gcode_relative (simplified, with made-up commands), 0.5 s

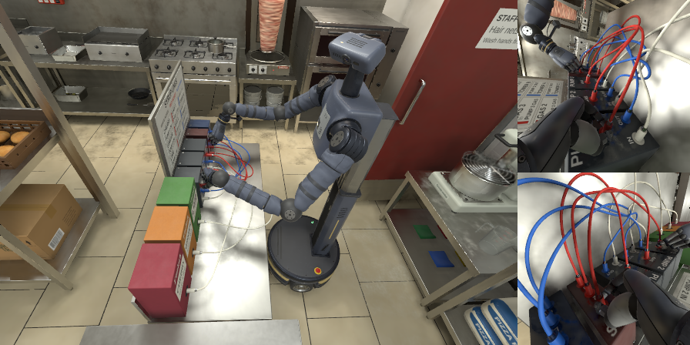R 669 -208 138, 70 -23 -68, -19 85 -49, 0, tips 20 40 122, 16 63 125, 6 45 63, -10 43 55, -22 42 50. L 632 140 121, 61 1 -79, -1 100 0, 0, tips 18 -39 122, 16 -62 125, 6 -45 62, -10 -43 55, -22 -42 50. Base. Camera 366 925 1002, 1 -72 -70, -100 -7 6

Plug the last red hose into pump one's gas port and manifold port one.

T1 G91 G1 X-12.3 Y1.6 Z-2.0 A0.0 B-1.7 C-3.6 S0.0
T1 M100 (thumb) 0.6 -1.0 1.5
T2 G91 G1 X-11.4 Y-6.5 Z0.8 A0.0 B0.4 C4.1 S0.0
M100 (base) 0.5 0.0 0.0
